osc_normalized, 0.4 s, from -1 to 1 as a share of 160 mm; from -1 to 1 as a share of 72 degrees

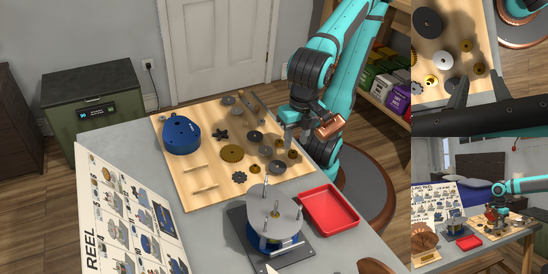R 328 180 915, 0 0 -100, -100 0 0, 39. Camera 750 708 1510, -22 -71 -66, -94 33 -4

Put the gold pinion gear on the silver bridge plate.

[-0.001, 0.000, -0.189, 0.000, 0.000, 0.000, 0.29]
